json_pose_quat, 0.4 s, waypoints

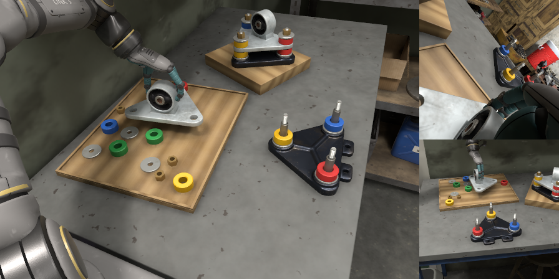R 522 126 105, 0 1 -100, 19 -98 -1, 61, tips 16 2 106, 20 76 107, 2 76 106. Base. Camera 12 -246 516, 66 34 -67, 41 -91 -6
{"arm": {"position": [0.522, 0.126, 0.105], "rotation": [0.003, -0.995, -0.095, 0.000], "gripper": 0.061, "thumb": [0.016, 0.002, 0.106], "index": [0.020, 0.076, 0.107], "middle": [0.002, 0.076, 0.106]}, "base": [0.000, 0.000, 0.000]}

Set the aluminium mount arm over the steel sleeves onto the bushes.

{"arm": {"position": [0.487, 0.022, 0.146], "rotation": [0.000, -0.947, -0.321, -0.001], "gripper": 0.046, "thumb": [0.016, 0.043, 0.101], "index": [0.020, 0.055, 0.107], "middle": [0.002, 0.056, 0.102]}}
